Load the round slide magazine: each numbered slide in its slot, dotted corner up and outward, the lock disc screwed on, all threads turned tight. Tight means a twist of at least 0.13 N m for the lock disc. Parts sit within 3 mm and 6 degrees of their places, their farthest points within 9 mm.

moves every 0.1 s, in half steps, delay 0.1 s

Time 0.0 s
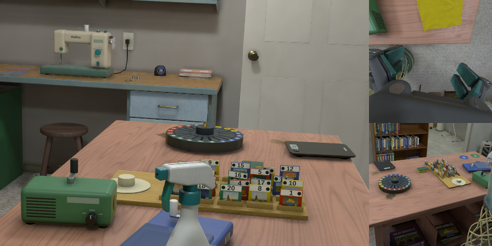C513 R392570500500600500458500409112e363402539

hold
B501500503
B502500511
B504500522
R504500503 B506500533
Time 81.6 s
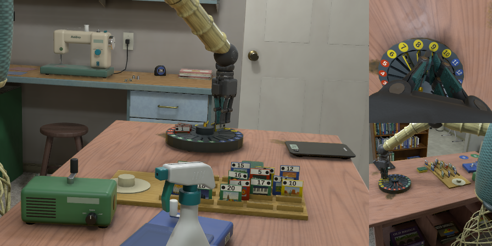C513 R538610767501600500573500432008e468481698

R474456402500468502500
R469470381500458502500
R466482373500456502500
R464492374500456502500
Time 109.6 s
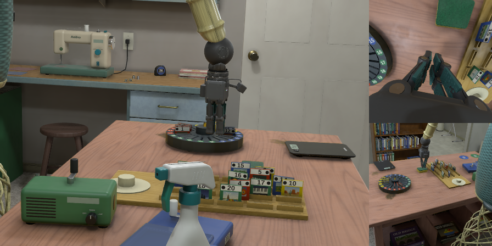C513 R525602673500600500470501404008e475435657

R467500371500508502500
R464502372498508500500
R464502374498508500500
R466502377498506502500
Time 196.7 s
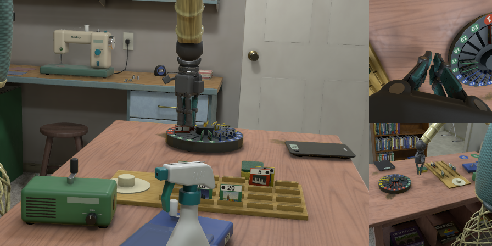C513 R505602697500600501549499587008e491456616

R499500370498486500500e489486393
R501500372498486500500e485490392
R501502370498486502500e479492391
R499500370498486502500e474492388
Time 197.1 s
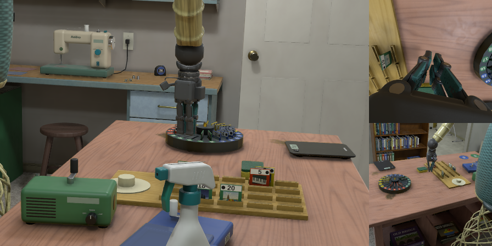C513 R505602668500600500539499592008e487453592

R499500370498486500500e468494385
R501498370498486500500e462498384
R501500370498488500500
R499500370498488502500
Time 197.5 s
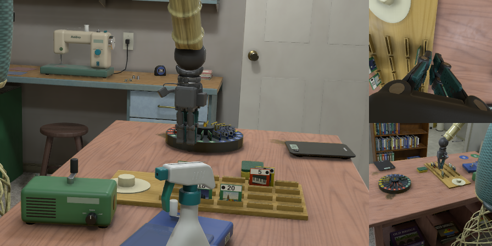C513 R505602639500600500529499596008e479453566

R501500372498486502500e445508390
R501502372498486500500e438514386
R501504372498486500500e434516394
R501504383498488500500e438516409
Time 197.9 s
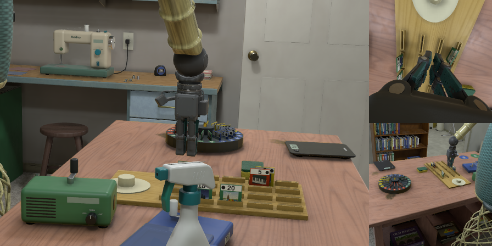C513 R505603611500600501519499598008e465456541

R500506401498490500500e445514426
R502508429498492500500e463512453
R501508456e480506476
R503504480498498500500e493502493
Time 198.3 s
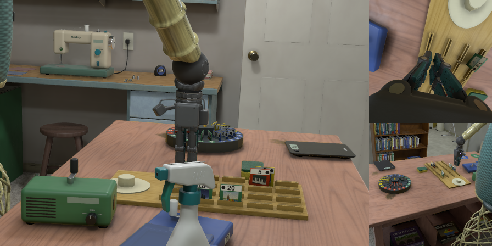C513 R505605595500600501513499599008e456459529

hold
hold
hold
hold
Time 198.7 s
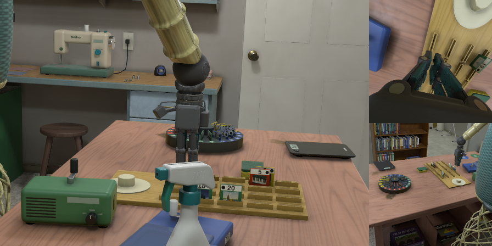C513 R506605594500600500513500599008e456459529

hold
hold
R497498504
hold
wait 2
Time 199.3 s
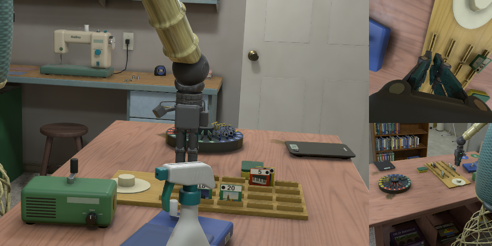C513 R505605594500600500513500599008e456459529

R506502499
R515504496
R523512496
R527520496
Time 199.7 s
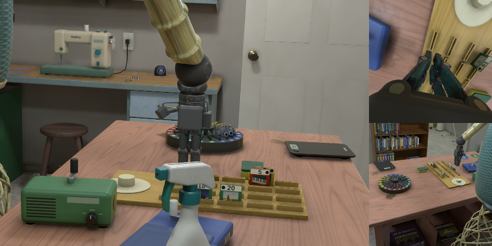C513 R508606593500600500513500599008e457460530

R523524498
R511526498e515518509
R502528498e513518506
R500526500e513514508
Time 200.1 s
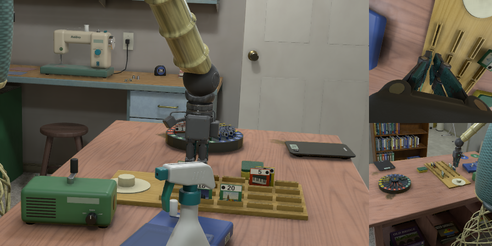C513 R512612593500600500513500599008e461463533

R500522502e511512508
R500516502
hold
R498500500500500500492
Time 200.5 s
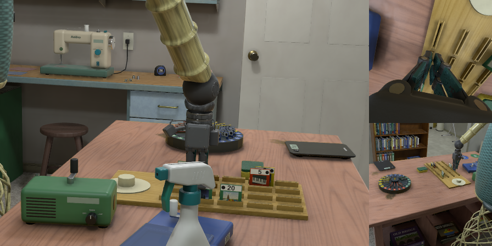C513 R512616593500600500513500599008e463465534

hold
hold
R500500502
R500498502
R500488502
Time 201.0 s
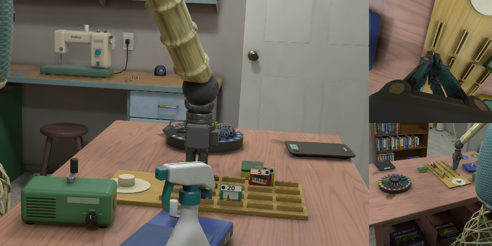C513 R512616593500600500513500599002e463465534

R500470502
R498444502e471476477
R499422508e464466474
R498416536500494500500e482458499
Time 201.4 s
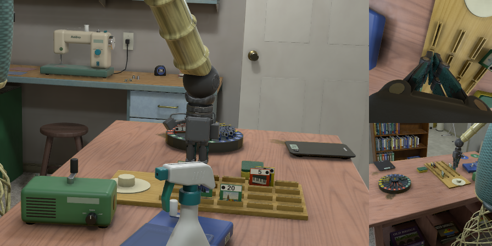C513 R512607593500600500513500599004e458460530

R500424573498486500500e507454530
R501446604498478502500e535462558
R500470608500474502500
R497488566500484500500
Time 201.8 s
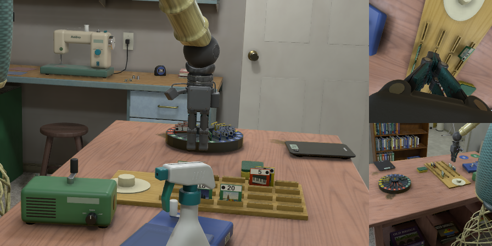C513 R512593610500600500500500600000e463452541

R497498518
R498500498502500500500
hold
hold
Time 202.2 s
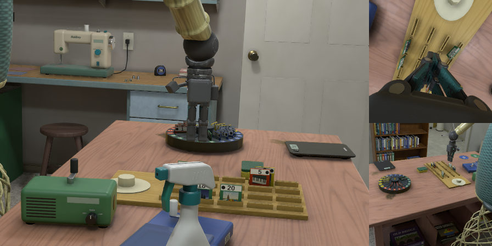C513 R511593614500600500496500600000e464451542

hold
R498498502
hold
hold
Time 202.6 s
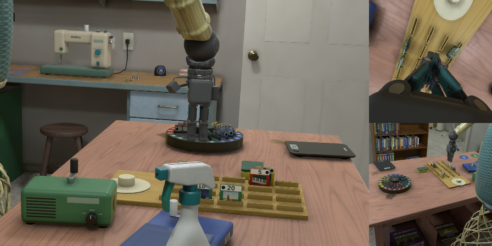C513 R511593615500600500496500600000e464451542

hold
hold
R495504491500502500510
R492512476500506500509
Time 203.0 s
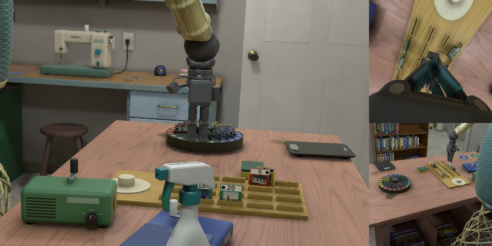C513 R512593615500600500496500600000e464452542

R485526455500510500500
R480536438500514500500e476520460
R477540429500516500500e470528450
R479538432500516500500e471526455
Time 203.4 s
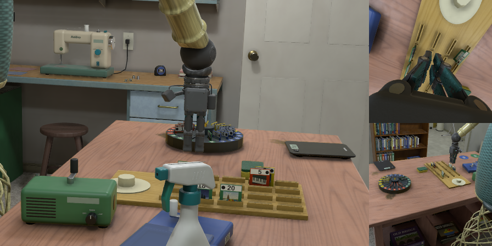C513 R508599603500600500505500600008e459456533

R484528451498512500500e479518468
R489516470498508500500e488508484
R496506487e495502493
R498500498
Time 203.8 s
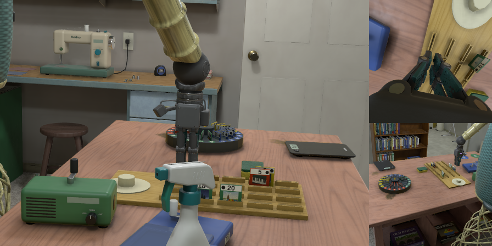C513 R505605594500600500513500599008e456459529

hold
hold
R506502501
R514504498
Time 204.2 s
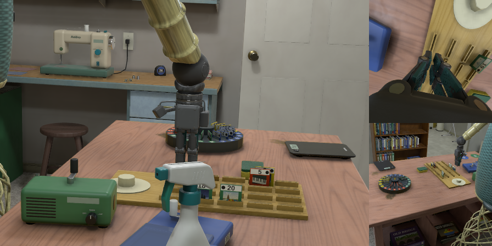C513 R506605594500600500513500599008e456459529

R525512498
R527520496
R521524497500498500500
R511526498
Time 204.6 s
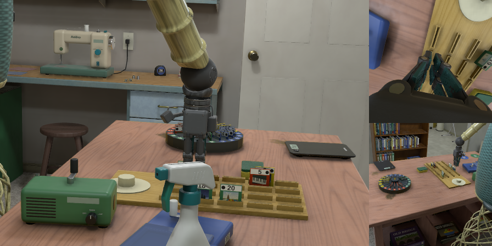C513 R511609593500600500512500599008e460461532

R504526501e511516506
R502526500e510518504
R500522500
R500516502
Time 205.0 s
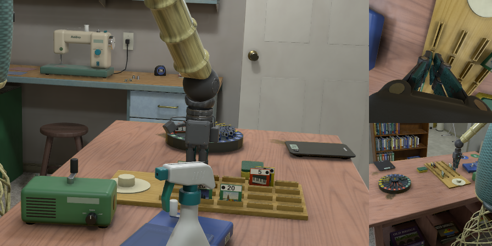C513 R512615593500600500512500599008e463465534

R498508502
R498502502500500500492
hold
hold
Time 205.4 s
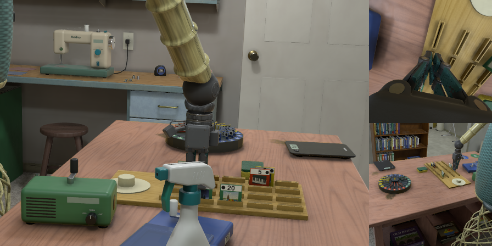C513 R512616593500600500512500599003e463465534

hold
R498496500
R498486500
R500470502
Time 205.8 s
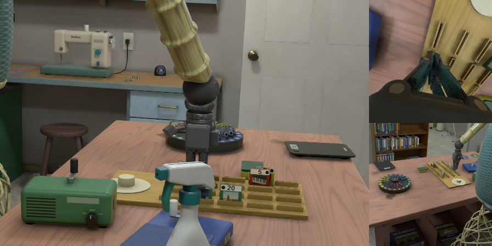C513 R512615593500600500512500599002e463465534

R500444502e473474479
R499422508e464466474
R498416536500494500500e480460497
R498424573500486500500e507454530
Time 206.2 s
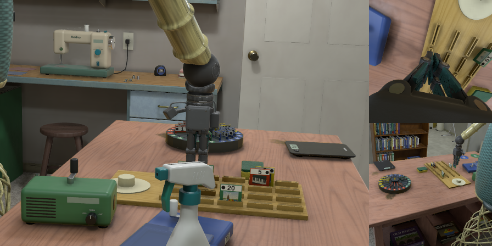C513 R511600596500600501510499599002e457458530

R499448603498478500500e536458563
R500468622498472500500e553470582
R499484628500470502500e558482589
R499490626502468500500e558488593
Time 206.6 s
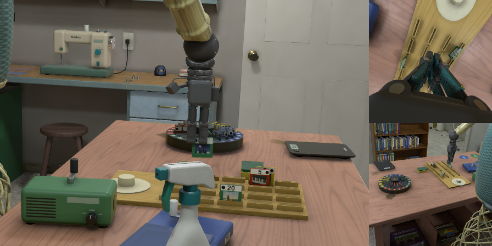C513 R512592620500600499491501600002e467450547

R500496624502468500500e555492594
R499498626502468500500e551498596
R499500626502470500500e547502597
R499498628502470500500e542504600
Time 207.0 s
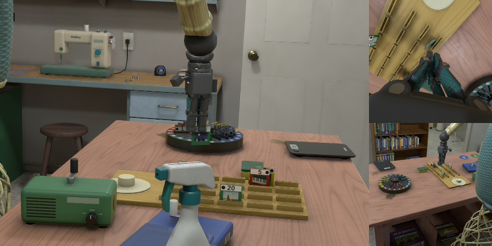C513 R511592647500600499467501595002e479449569

R498498625502468498500e537506597
R499500626502468498500e533510597
R499498626502470500500e530514598
R502500624502470500500e526518598
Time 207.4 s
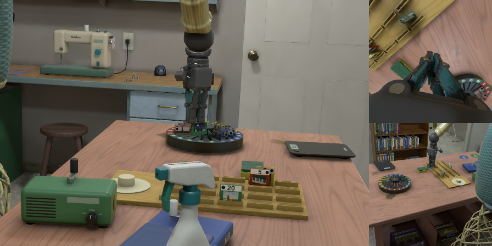C513 R511592675500600499446501584002e487451592

R501500626502468498500e522520597
R500500624502468498500e519526594
R498502625502470500500e515528596
R500506624502470500500e513534595
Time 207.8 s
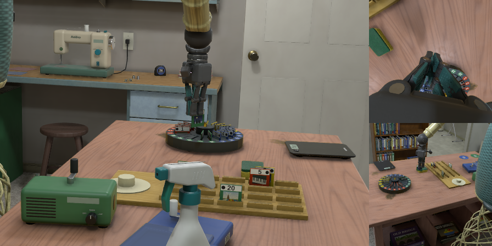C513 R511592703500600500428500569002e491456614

R500512622500470498500e508536597
R501518616500470498500e505540592
R499530593502474498500
R501540569502478498500
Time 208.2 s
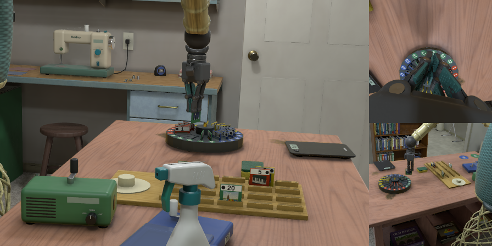C513 R511597727500600499414500551002e492465634

R502538535502486498500
R503528509502492500500
R500514498
R501504496
